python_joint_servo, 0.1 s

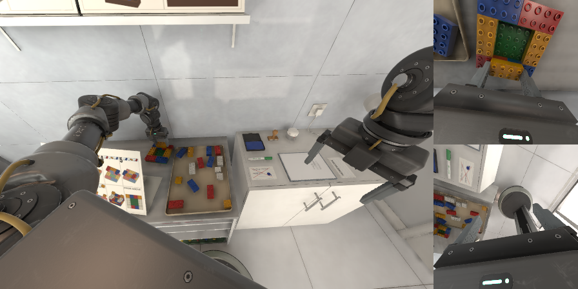R joints 136 24 -102 128 -68 37 -133, 381 -145 404, 0 0 -100, -51 -86 0, 110. L joints 79 49 -106 48 -66 10 108, 551 578 44, 0 0 -100, -26 97 0, 62. Torso joints 749. Base. Camera 124 31 685, 63 27 -73, 39 -92 0
right.servo_j([2.366, 0.421, -1.788, 2.236, -1.191, 0.639, -2.322])
right.gripper.move(0.110)
left.servo_j([1.380, 0.854, -1.856, 0.842, -1.156, 0.183, 1.881])
left.gripper.move(0.062)
torso.move(0.749)
base.move(0.000, 0.000, 0.000)

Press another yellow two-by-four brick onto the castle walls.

left.servo_j([1.378, 0.854, -1.854, 0.841, -1.157, 0.182, 1.888])
left.gripper.move(0.074)
